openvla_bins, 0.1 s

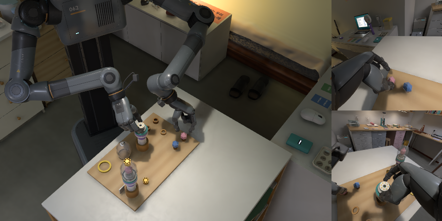R -103 60 1440, 46 53 71, -1 80 -60, 20, tips 17 20 123, 26 71 125, 6 43 71, -13 42 61. L 75 72 1516, -1 88 47, -100 3 -8, 21, tips 17 -21 124, 26 -72 125, 6 -44 75, -13 -40 67. Camera 1279, -1 -65 -76

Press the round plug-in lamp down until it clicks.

128 126 125 128 128 128 41 128 131 128 128 124 128 128 128 128 128 128 129 128 128 128 128 128 128 54 128 128 128 128 128 128 128 128 128 128 128 128
